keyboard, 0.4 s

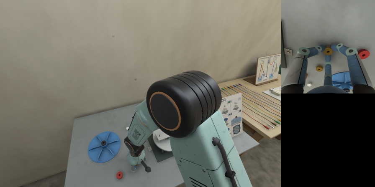R -25 707 257, 0 100 1, -98 0 -19, 20, tips 0 -17 146, 16 9 146, -16 10 146. Base. Camera 721, 0 61 79, 100 0 0

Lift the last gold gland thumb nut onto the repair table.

> z19 thumb 0 -17 2 index 18 10 3 middle -17 9 4
